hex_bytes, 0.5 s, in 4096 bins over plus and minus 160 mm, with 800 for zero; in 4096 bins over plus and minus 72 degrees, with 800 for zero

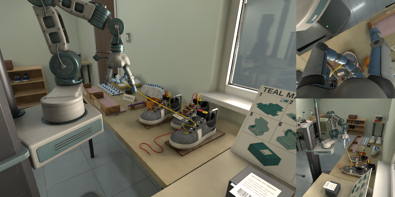R -138 230 784, 0 100 0, 62 0 79, 0, tips 0 -7 128, 97 0 156, 0 8 128, -96 0 156. Base. Camera 456, 0 35 94, 100 0 0

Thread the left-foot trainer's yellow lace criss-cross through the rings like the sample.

7DB80B801800800800FFF8008008008008008008008008007E38007F0800800800
